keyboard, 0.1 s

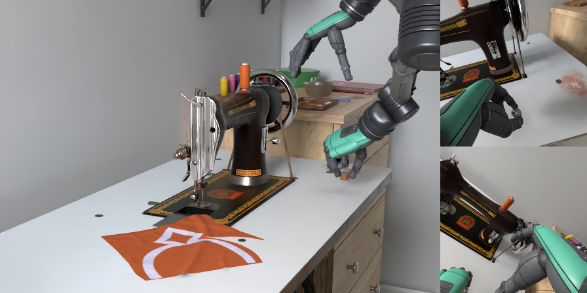R 212 156 1468, 0 100 0, -91 0 42, 96, tips 15 -12 123, 21 106 124, 4 106 125, -13 107 122, -28 104 102. L 265 358 1427, 12 91 41, 95 1 -31, 7, tips 15 -31 124, 16 -60 126, 7 -45 64, -10 -42 57, -22 -42 51. Camera 399, 0 21 98, 100 -1 0

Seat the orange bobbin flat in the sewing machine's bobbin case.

L> a16 s16 x7 thumb 1 -2 0 index 0 1 -1 middle 0 0 -1
